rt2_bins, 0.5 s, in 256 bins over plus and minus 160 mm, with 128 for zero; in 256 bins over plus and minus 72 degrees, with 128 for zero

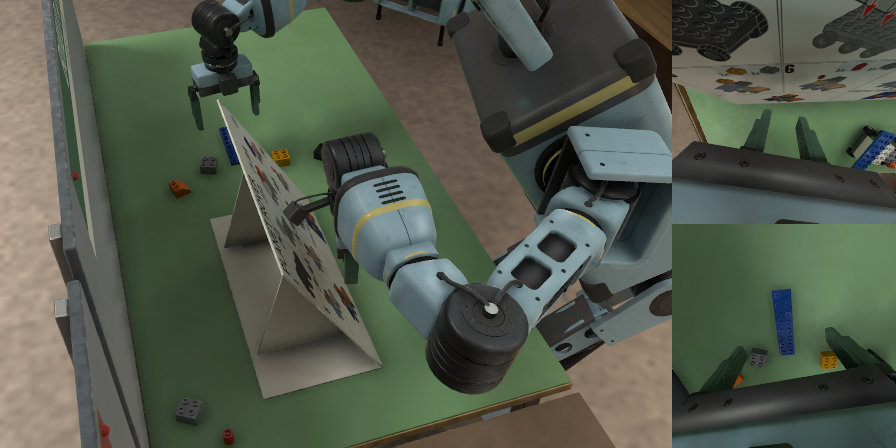R 632 -271 80, -1 0 -100, -93 -38 1, 110. L 418 215 132, 0 -1 -100, -1 -100 1, 36. Base. Camera 495 1019 981, -5 -73 -69, -100 6 1

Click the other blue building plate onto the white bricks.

0 132 125 106 128 128 116 135 128 128 128 128 128 128 173 128 128 128
